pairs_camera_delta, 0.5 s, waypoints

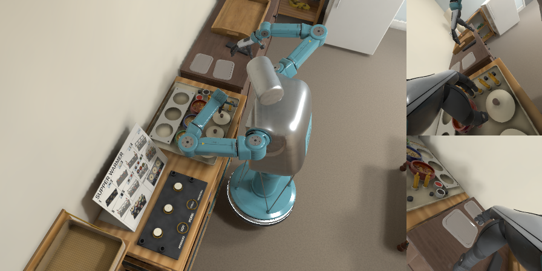R 232 -478 2038, -3 56 82, -98 -16 8, 96, tips 15 -12 123, 21 106 124, 4 106 125. L 92 -158 1861, -3 57 82, -5 82 -57, 51, tips 15 -14 124, 24 -80 125, 7 -79 125. Base. Camera 1579, 3 -56 -82

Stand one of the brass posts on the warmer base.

R: position x=-1 y=+1 z=+1 rotation rx=-0.5 ry=+0.1 rz=+0.5 thumb thumb_x=+0 thumb_y=+0 thumb_z=+0 index index_x=+0 index_y=+0 index_z=+0 | L: position x=+68 y=-51 z=+57 rotation rx=-0.2 ry=+6.6 rz=+9.5 grip=+1 thumb thumb_x=+0 thumb_y=+0 thumb_z=+0 index index_x=+0 index_y=+0 index_z=+0 middle middle_x=+0 middle_y=+0 middle_z=+0 | base forward=-1 left=+0 turn_left=+0.0
